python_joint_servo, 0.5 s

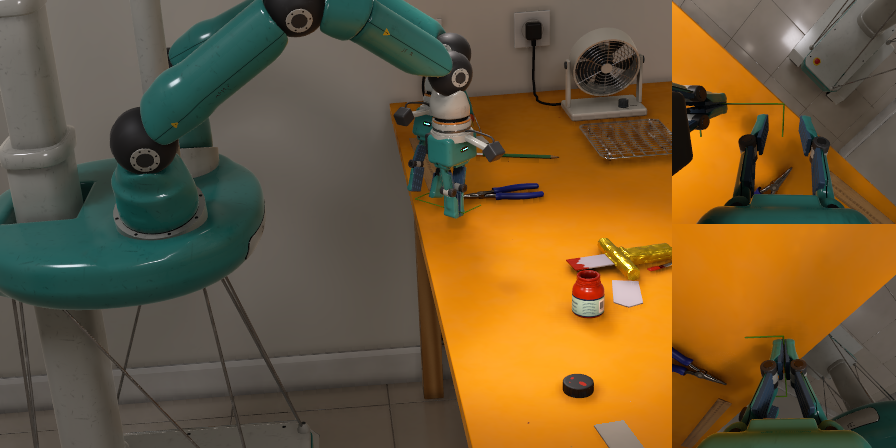R joints -6 45 86 -25 54 -110, 557 -165 51, -1 0 -100, -74 -67 1, 1. L joints -25 63 63 -2 69 -111, 518 -80 61, -24 -20 -95, -65 76 0, 40. Torso joints 463. Camera 368 -1913 766, -1 92 -38, 100 -2 -7
right.servo_j([-0.105, 0.791, 1.506, -0.442, 0.937, -1.916])
right.gripper.move(0.001)
left.servo_j([-0.434, 1.104, 1.104, -0.027, 1.212, -1.945])
left.gripper.move(0.040)
torso.move(0.463)

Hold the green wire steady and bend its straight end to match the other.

right.servo_j([-0.045, 0.735, 1.515, -0.463, 0.962, -1.759])
right.gripper.move(0.000)
left.servo_j([-0.354, 0.873, 1.324, -0.051, 1.220, -2.013])
